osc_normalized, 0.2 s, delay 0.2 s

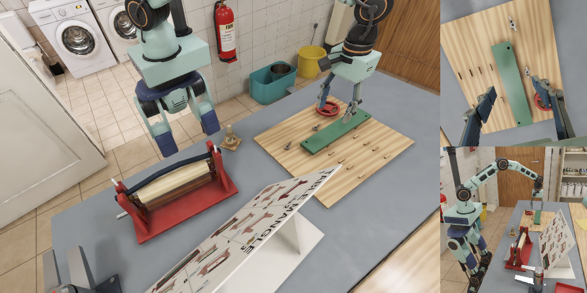R 565 327 954, 0 -1 -100, -100 0 0, 78. Base. Camera 848 -196 1407, -60 27 -75, 52 85 -11

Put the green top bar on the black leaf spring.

[0.021, 0.152, -0.114, -0.003, -0.002, 0.005, -0.13, 0.000, 0.000, 0.000]
